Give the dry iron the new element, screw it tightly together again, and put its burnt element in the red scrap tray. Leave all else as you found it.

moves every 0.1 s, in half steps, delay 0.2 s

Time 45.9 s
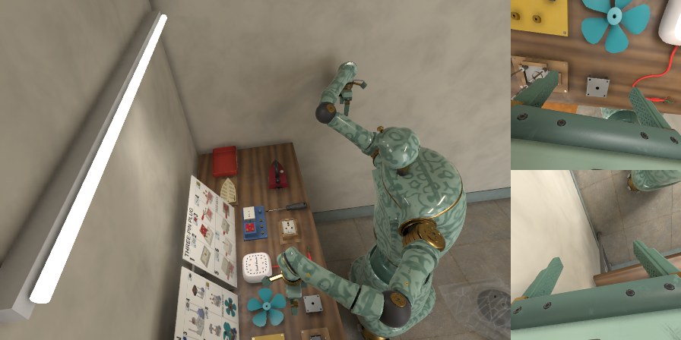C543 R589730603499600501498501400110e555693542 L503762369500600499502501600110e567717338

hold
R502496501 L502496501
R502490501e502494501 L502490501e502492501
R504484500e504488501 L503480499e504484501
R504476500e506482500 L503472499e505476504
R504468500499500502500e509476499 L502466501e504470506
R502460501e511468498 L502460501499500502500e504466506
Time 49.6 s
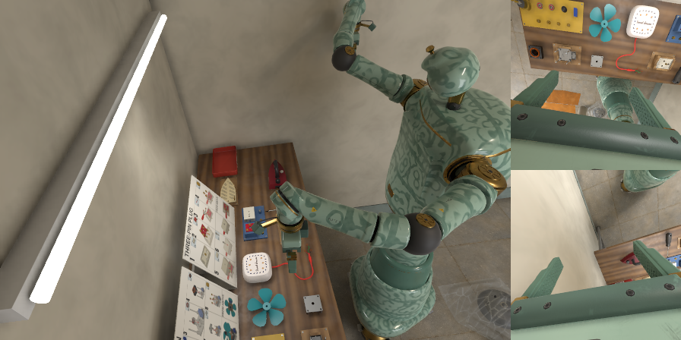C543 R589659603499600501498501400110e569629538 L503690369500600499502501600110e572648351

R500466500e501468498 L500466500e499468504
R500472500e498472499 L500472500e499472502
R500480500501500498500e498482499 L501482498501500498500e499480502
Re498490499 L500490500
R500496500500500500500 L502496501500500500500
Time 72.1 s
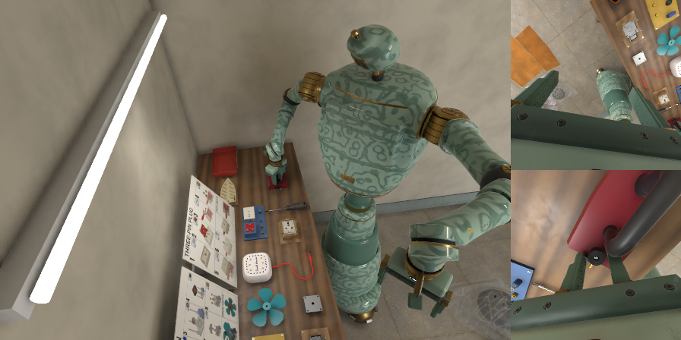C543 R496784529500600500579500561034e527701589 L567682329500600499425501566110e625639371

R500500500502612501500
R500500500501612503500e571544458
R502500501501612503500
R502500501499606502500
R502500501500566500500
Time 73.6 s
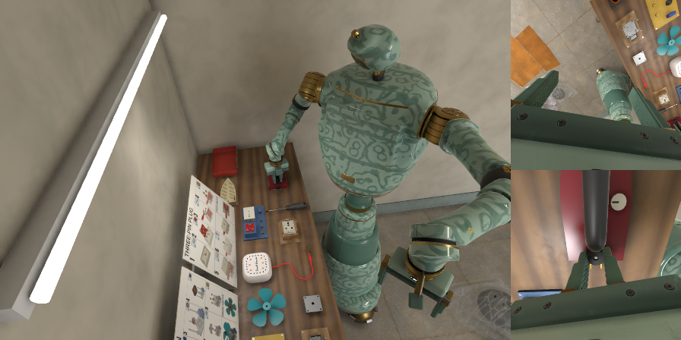C543 R497784529500600500583500556023e526700589 L567682329500600499425501566110e625639371

R499500502501482498511
R499500502500542500500
R500500500500588500500e556534487
R501500498500610500500
R502500501502614501500
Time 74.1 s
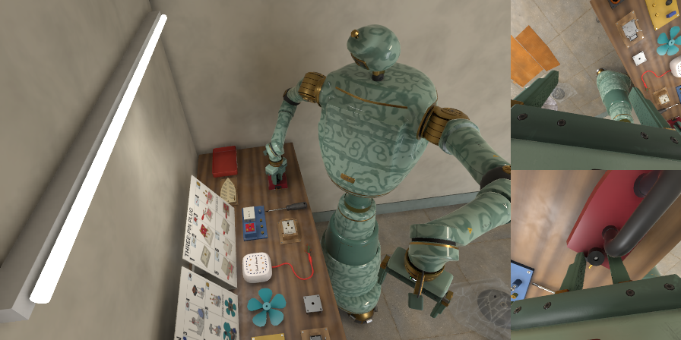C543 R496784529500600499585500553034e527701589 L567682329500600499425501566110e625639371

R502500501502612501500e573544465
R500500500499612502500
R500500500499612502500
R502500501501604503500e562538448
R502500501502566501500
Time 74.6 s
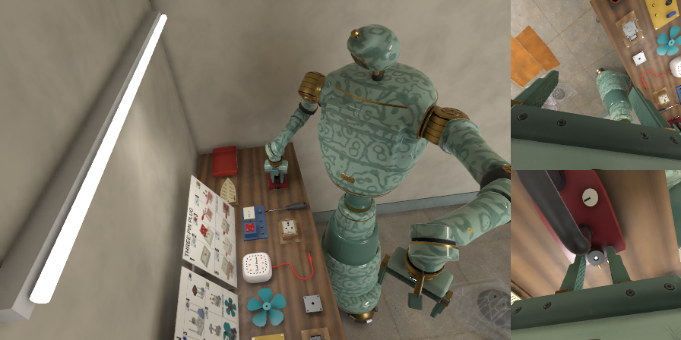C543 R496784529500600499588499453034e545712580 L567682329500600499425501566110e625639371

R500500500502516501479
R498500499500458500500
R500500500501412498500
R499498502501390498500
R499498502501386498500e433458543
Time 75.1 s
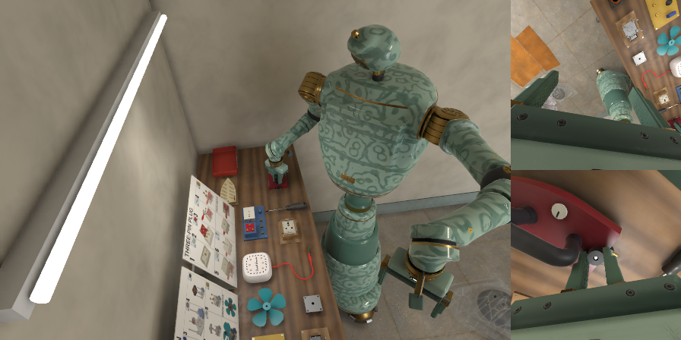C543 R496784529500600500590500456023e545712580 L567682329500600499425501566110e625639371

R499498502501386498500
R497498501501386498500
R497498501501388498500e427458524
R497498501501394498500
R499498502501434498500
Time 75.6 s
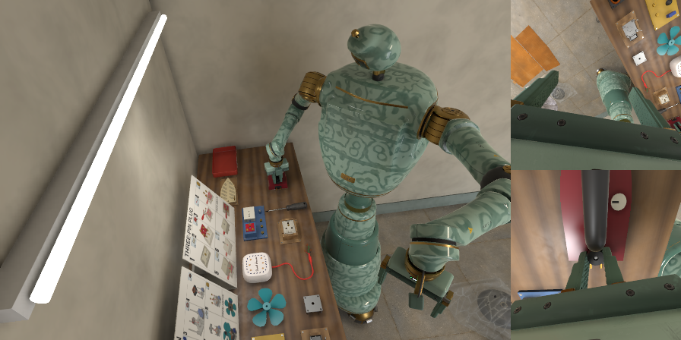C543 R497784529500600500588500547023e526700589 L567682329500600499425501566110e625639371

R499498502501484498511
R499498502501542498500e528518493
R500498500500588500500
R503500499500610500500
R502500501500614500500e572546471
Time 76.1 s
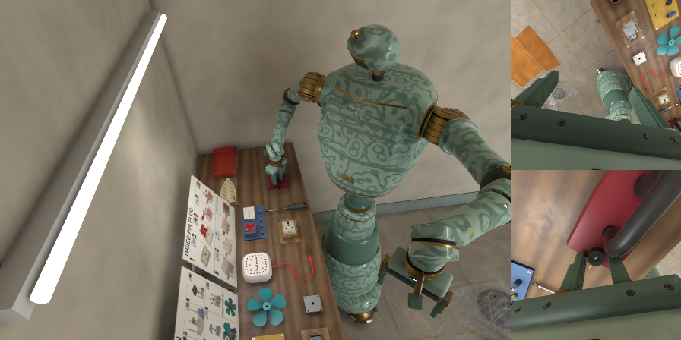C543 R496784529500600500579500562034e527701589 L567682329500600499425501566110e625639371

R500500500502614501500
R500500500501612503500
R500500500501612503500e569540451
R502500501499604502500
R502500501500566500500
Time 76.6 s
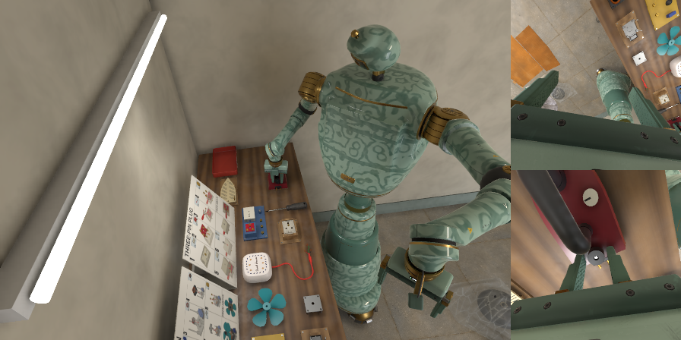C543 R496784529500600500593500463034e545712579 L567682329500600499425501566110e625639371

R500500500502516501479
R500500500502458501500
R500500500500412500500
R500500500501390498500e435464549
R499500502501386498500
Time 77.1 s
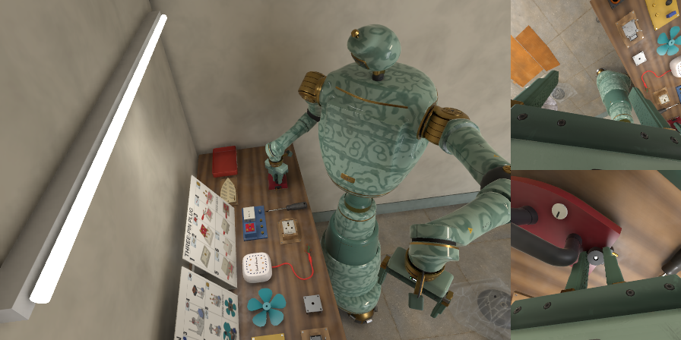C543 R496784529500600500585500447023e545711580 L567682329500600499425501566110e625639371

R499500502501388498500e431460536
R499500502501388498500
R499500502501386498500e428458522
R499500502501394498500
R499500502501434498500
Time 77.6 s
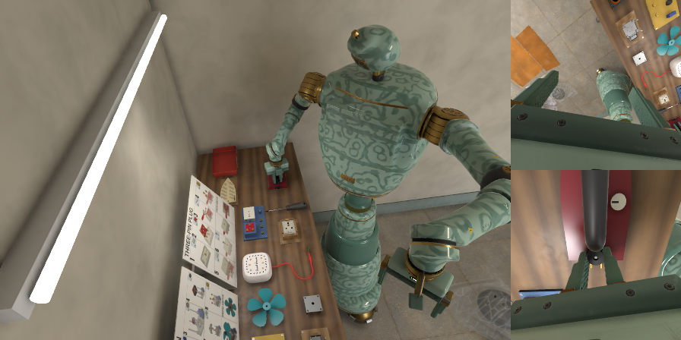C543 R497784529499600500588501547023e526700589 L567682329500600499425501566110e625639371

R499500502501484498511
R499500502501542498500e526518493
R500500500501588498500
R503500499500610500500e570544479
R502500501501614503500
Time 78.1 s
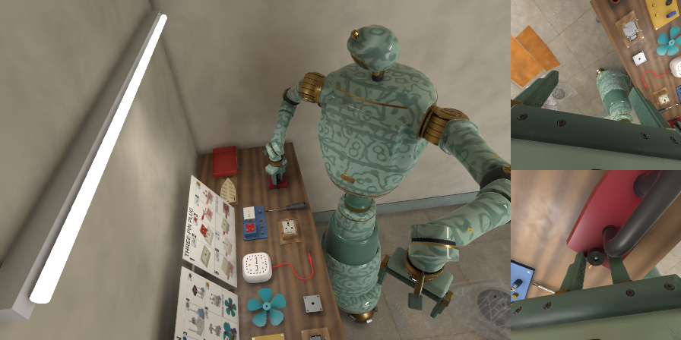C543 R496784529500600500579500562034e526700589 L567682329500600499425501566110e625639371

R500498500501612503500e573544465
R500498500499612502500
R500500500500612500500
R500502500502604501500e560538448
R502500501502566501500
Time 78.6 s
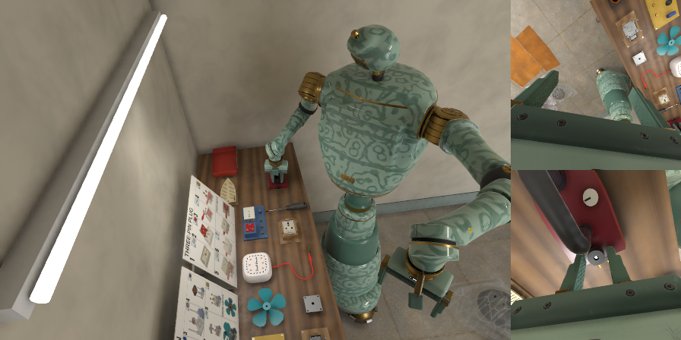C543 R496784529500600499593500462034e545712580 L567682329500600499425501566110e625639371

hold
R500500500500504500500
hold
hold
hold
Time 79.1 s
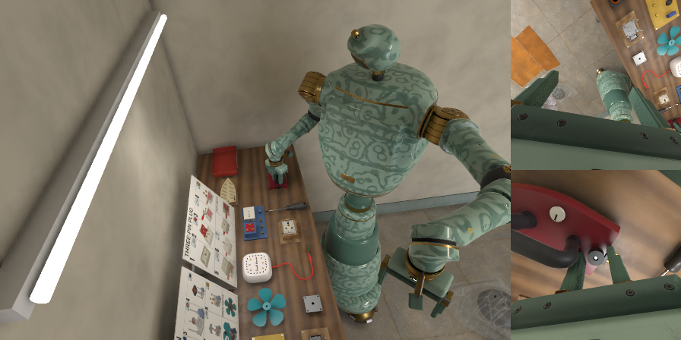C543 R496784529501600500570499429034e550715575 L567682329500600499425501566110e625639371

R500498500500452500479
R499498502500406500500
R499500502500388500500
R499500502501388498500e433462541
R499500502501386498500
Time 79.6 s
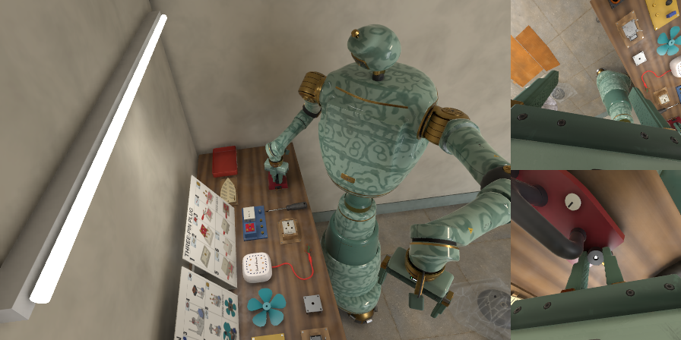C543 R497784529500600500599500486023e541709583 L567682329500600499425501566110e625639371

R497500501501386498500
R497498501501386498500e428458522
R497498501501394498500
R499498502501434498500
R499498502501482498511
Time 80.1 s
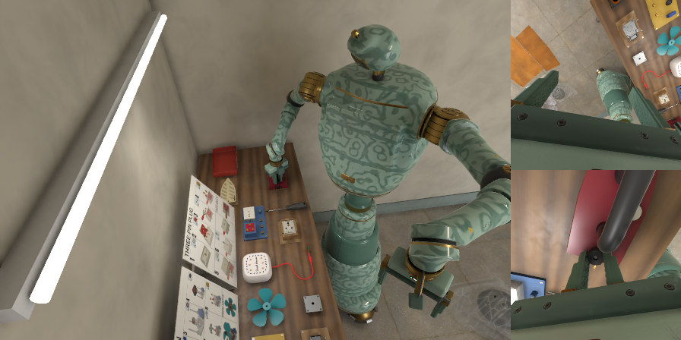C543 R497784529500600500571500570023e523698590 L567682329500600499425501566110e625639371

R499500502500542500500
R499500502500588500500e556536487
R500500500500610500500
R503498499500614500500e572546471
R501500498502612501500
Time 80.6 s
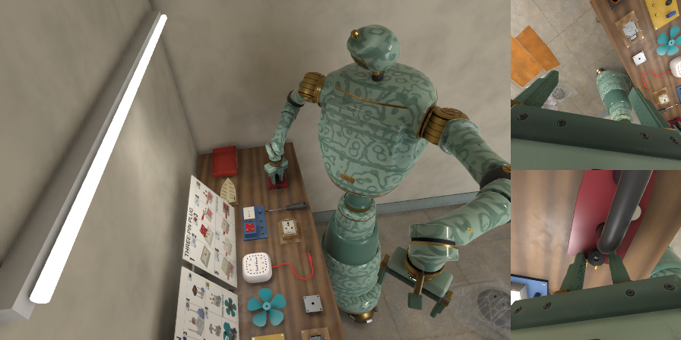C543 R496784529500600499594500534034e530703588 L567682329500600499425501566110e625639371

R500500500501612503500e571542458
R500500500501612503500
R502500501499606502500
R502500501500568500500
R500500500502516501479
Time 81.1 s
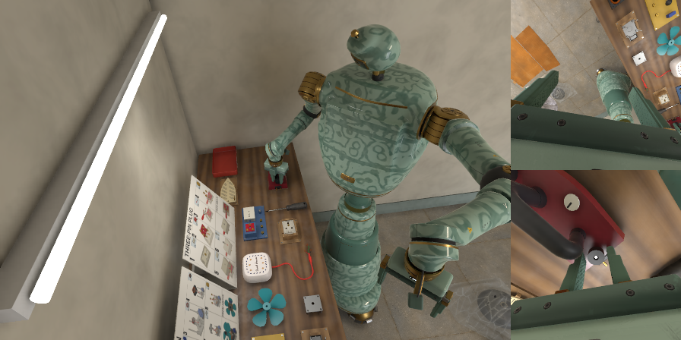C543 R496784529500600500578500437034e548713577 L567682329500600499425501566110e625639371

R498500499500456500500e478488520
R500500500501410498500
R499500502501390498500
R499500502501388498500e433458543
R499500502500386500500
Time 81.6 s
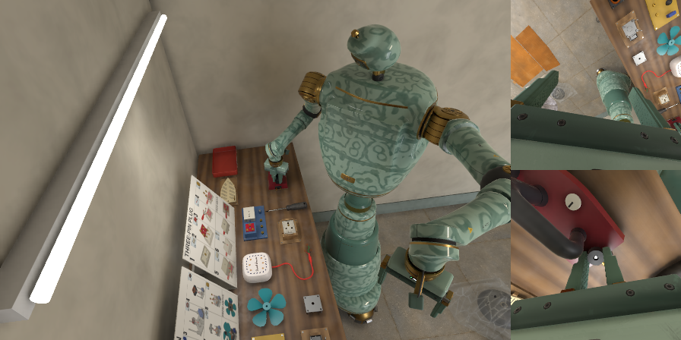C543 R496784529500600500597500475023e540709583 L567682329500600499425501566110e625639371

R499500502500386500500
R499500502501386498500e428458522
R499500502501394498500
R499500502501434498500
R499500502501484498511
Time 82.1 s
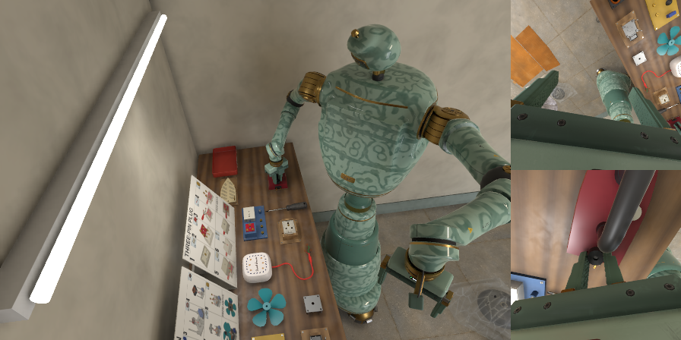C543 R497784529500600500571501571023e522698590 L567682329500600499425501566110e625639371

R499500502501542498500e527518495
R499500502500590500500
R500498500500610500500e572544480
R503498499502614501500
R503500499501612503500
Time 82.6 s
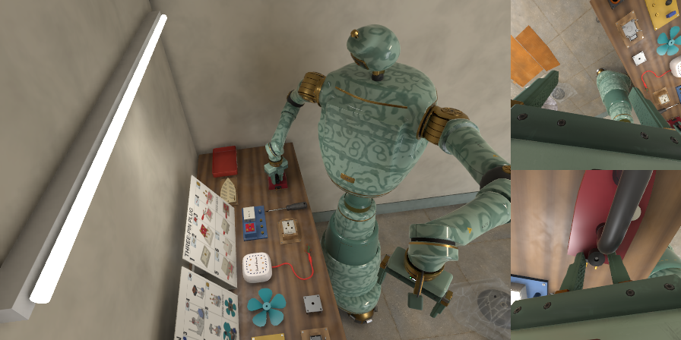C543 R496784529501600499594500534034e530703588 L567682329500600499425501566110e625639371

R500500500501612503500e570542460
R500500500499612502500
R500500500499606502500
R502500501502566501500
R500500500502516501479
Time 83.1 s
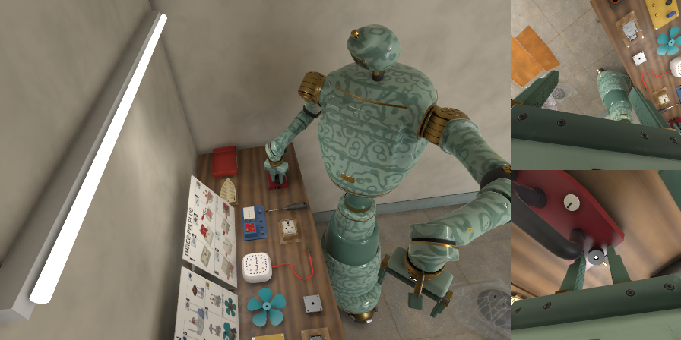C543 R496784529500600499578499437034e548713577 L567682329500600499425501566110e625639371

R497500501500458500500e478488520
R499500502501412498500
R499500502501390498500
R499500502501384498500e430458545
R499500502501384498500
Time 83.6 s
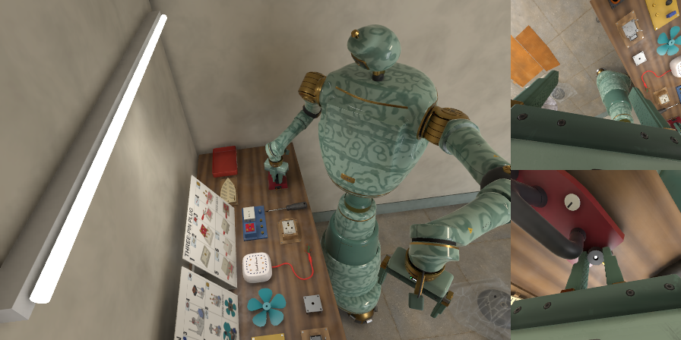C543 R496784529500600500597500474023e541709583 L567682329500600499425501566110e625639371

R499500502501384498500
R499500502501384498500e427456524
R499500502501392498500
R499500502501432498500
R499500502501482498511
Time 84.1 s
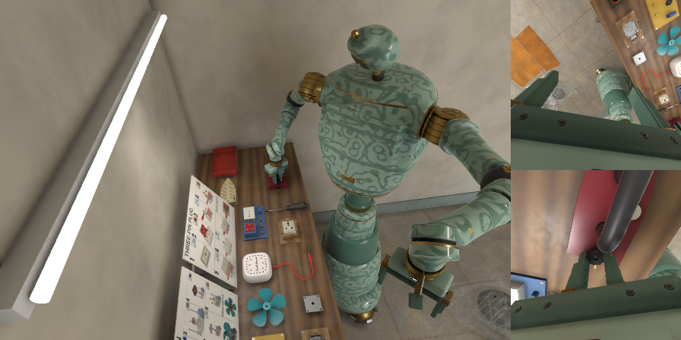C543 R497784529500600500567501574023e522698590 L567682329500600499425501566110e625639371

R499500502501542498500e527516495
R499500502500588500500
R502500501500608500500e569542481
R502500501500612500500
R501500498501612503500e570544466
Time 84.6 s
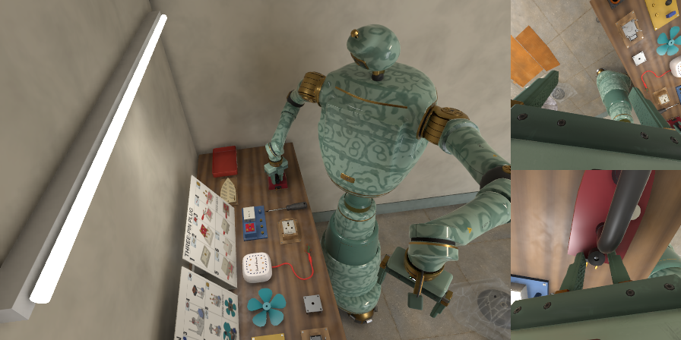C543 R496784529501600499597499524034e530703588 L567682329500600499425501566110e625639371

R500500500501612503500
R500500500502612501500e569544451
R500500500500604500500
R503500499500566500500
R502500501501518503479
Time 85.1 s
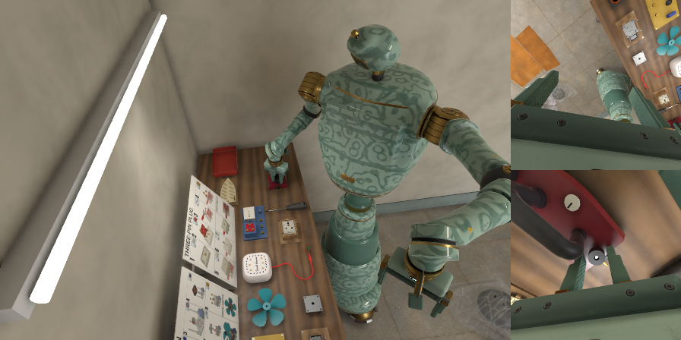C543 R496784529501600499574499433034e548714577 L567682329500600499425501566110e625639371

R499498502502464501500
R499498502500424500500
R499498502500406500500
R499498502501402498500e441466538
R499496502501402498500
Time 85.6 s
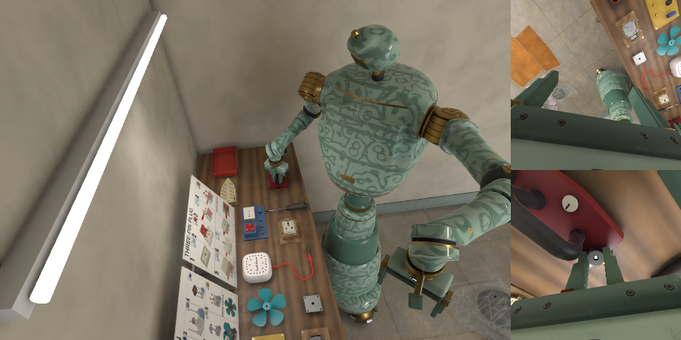C543 R496784529500600500597500476023e542710582 L567682329500600499425501566110e625639371

R497496501501404498500
R497496501500404500500e438462524
R499496502501402498500
R499494502501402498500e439462516
R500496500501410498500
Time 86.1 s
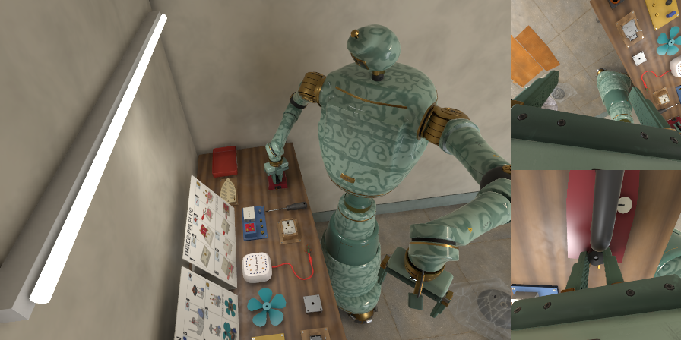C543 R496784529500600500585500553023e526700589 L567682329500600499425501566110e625639371

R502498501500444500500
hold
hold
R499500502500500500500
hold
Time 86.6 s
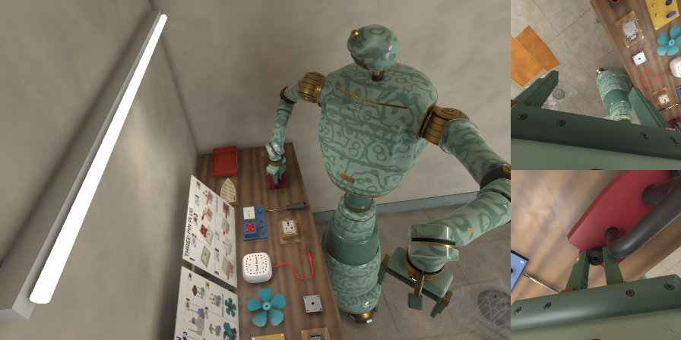C543 R497783529500600500555500584023e518695591 L567682329500600499425501566110e625639371

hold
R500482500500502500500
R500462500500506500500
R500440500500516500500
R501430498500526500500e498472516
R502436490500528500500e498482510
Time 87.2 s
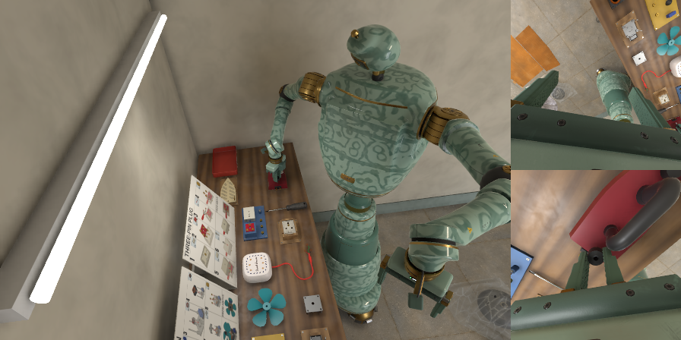C543 R496776529500600500559500580023e517691593 L567682329500600499425501566110e625639371

R499450478500528500500e492498499
R496472454500532500500e477528475
R495492428500536500500e469556452
R494506417500538500500e472572436
R495514421500538500500e486574433
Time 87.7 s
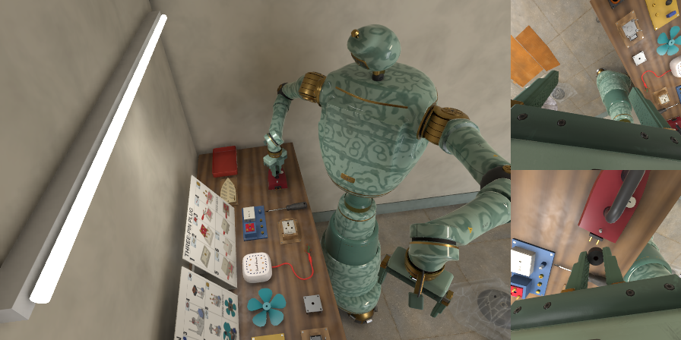C543 R496765520500600500580500560023e513695589 L567682329500600499425501566110e625639371

R498530437498538499500
R499550457497540501500
R499570478499540502500
R500584494499538502500
R502586501499536502500
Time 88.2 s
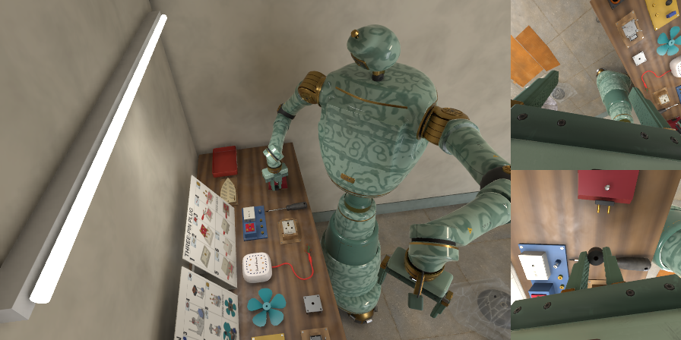C543 R495778505501600500597499525023e515712574 L567682329500600499425501566110e625639371

R503578503500532500500e540528479
R500560504500520500500e530520483
R499540504499510502500
R499518502
R502504501
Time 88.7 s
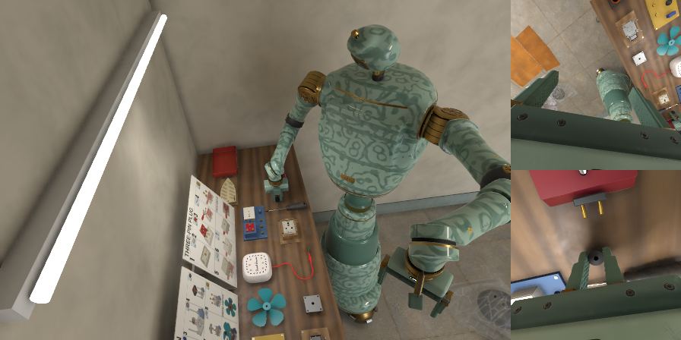C543 R495795505500600500600500505023e523718569 L567682329500600499425501566110e625639371

R502502501
hold
R502502501498500499511
hold
R499500502500500500500
hold
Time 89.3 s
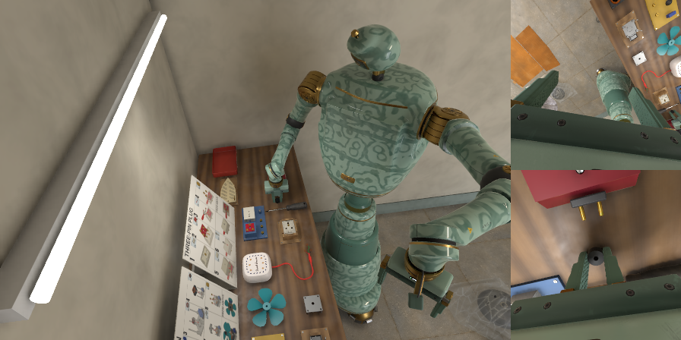C543 R495795505500600500600500505034e523718569 L567682329500600499425501566110e625639371

hold
hold
R500470500500508500500
R500438500500516500500
R501414503500524500500
R501404509500528500500
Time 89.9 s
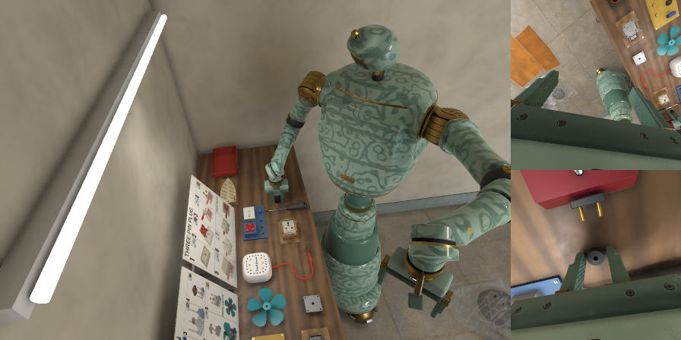C543 R495790505500600500600500501034e523717570 L567682329500600499425501566110e625639371

R500408530500532500500e510480531
R501424554500536500500
R502452580502536501500
R500476598502532501500
R499490606500530500500e563444560
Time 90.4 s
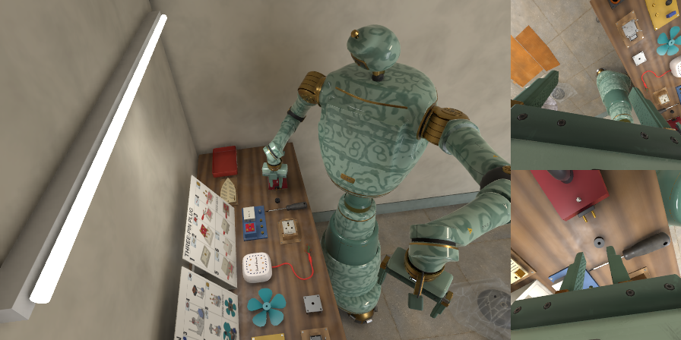C543 R495768513500600499596500473034e528710581 L567682329500600500425501566110e625639371

R501496607501530498500e572448548
R501498607503530499500e571452539
R500498609502530501500e580466521
R498498608502530501500e596494493
R500498604500528500500e597514470
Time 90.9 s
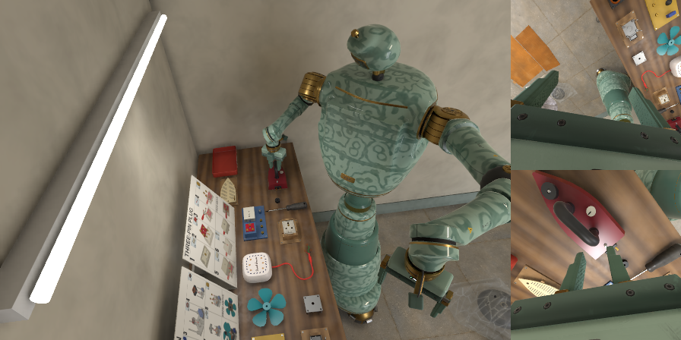C543 R495766544501600500583499444034e546697593 L567682329500600500425501566110e625639371

R503500589500524500500e574524461
R502502569502518501500e550526463
R501502537502510501500e526520476
Re509510488
R500500500
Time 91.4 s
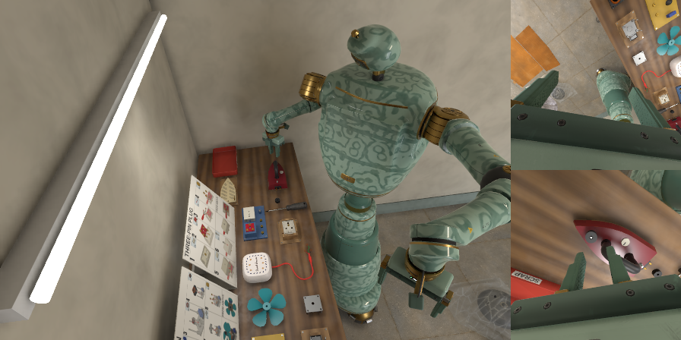C543 R495766565500600500571500430034e563701585 L567682329500600499425501566110e625639371

hold
R500504500
R498524499500502500500
R499548497
R499564497500502500500
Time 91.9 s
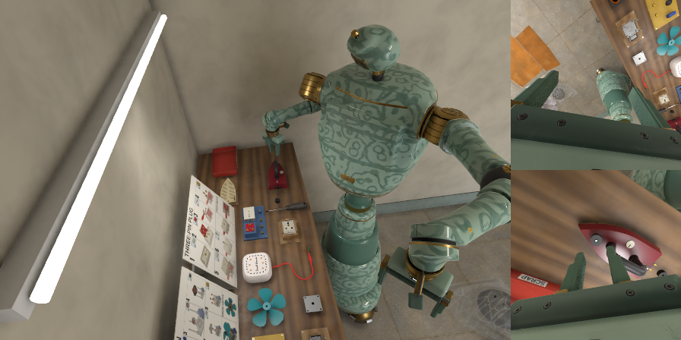C543 R495767565500600500571500429034e563703584 L567682329500600499425501566110e625639371

R500568500
R500558500e499526474
R500540500
R500520500
hold
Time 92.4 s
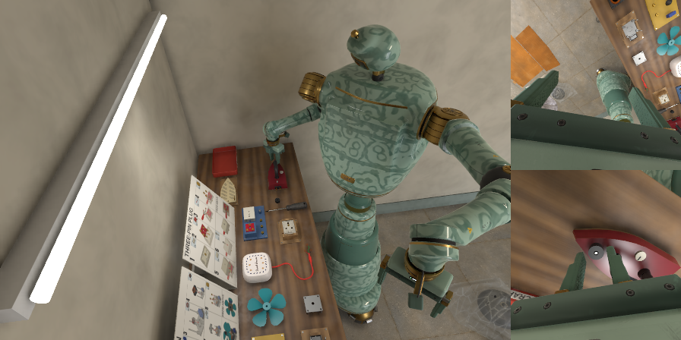C543 R494783564500600500570500428034e562709577 L567682329500600499425501566110e625639371

hold
R502498501500500500467
hold
hold
hold
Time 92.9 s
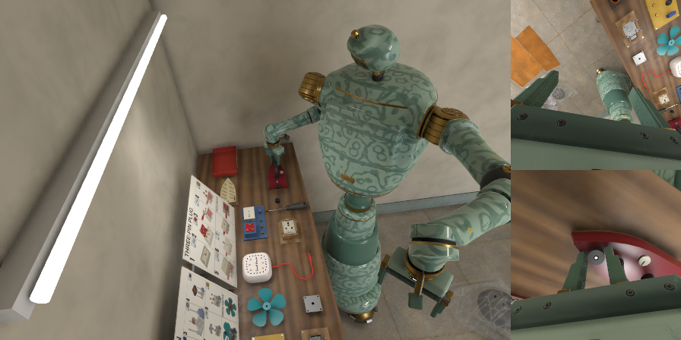C543 R494785564500600500570500429024e562709577 L567682329500600499425501566110e625639371

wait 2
R500504500
R500508500500492500500
R500510500500454500500
R500510500500412500500
R498510499501390498500e474466542
R498510499501392498500e472470536
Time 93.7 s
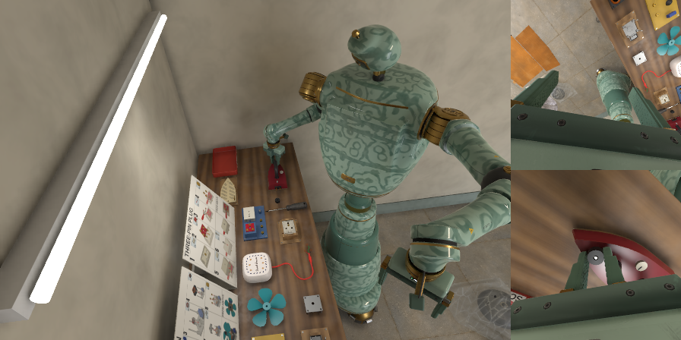C543 R495785564500600500589500454024e560706582 L567682329500600500425500566110e625639371

R498510499499432497500e481482523
hold
hold
R498510499500498500500
hold
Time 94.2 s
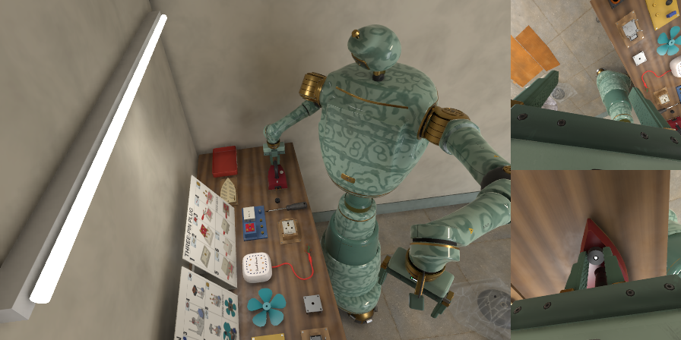C543 R495785564500600500600500503024e557701587 L567682329500600500425501566110e625639371

hold
R498504499500484500500
R498500499500464500500
R498498499500440500500
R498498499499418497500e475476523
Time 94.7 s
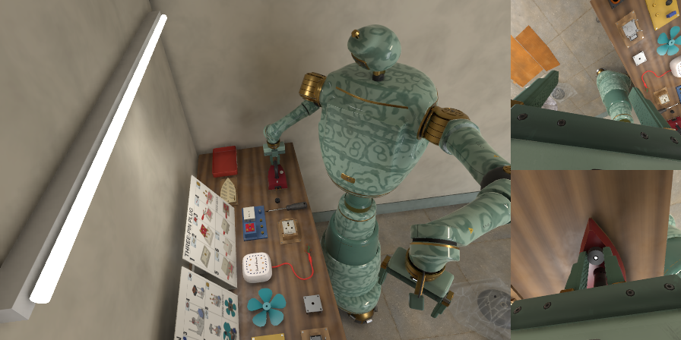C543 R495785564500600500598500522024e556700589 L567682329500600499425501566110e625639371

R498498499499408497500e485488512
R498498499501412498500e494496504
R498498499501444498500
R500498500501486498510e501502498
R500498500500544500509
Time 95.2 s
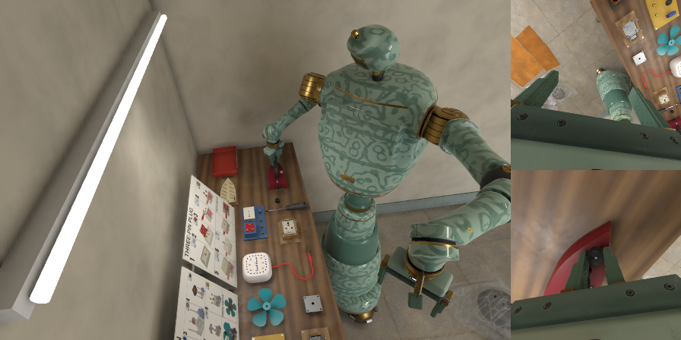C543 R494785564500600500565500576024e552696592 L567682329500600499425501566110e625639371

R502498501502590501500e529534468
R502500501502610501500
R502500501500612500500e532542454
R502500501500614500500
R502502501502614501500
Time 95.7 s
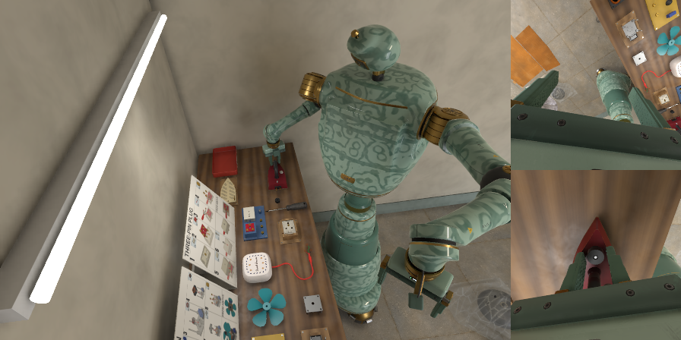C543 R494784564500600500599500513033e559704584 L567682329500600499425501566110e625639371

R500500500501612503500e522538446
R502500501501606503500
R502500501500568500500
R500500500500518500479
R500500500500456500500
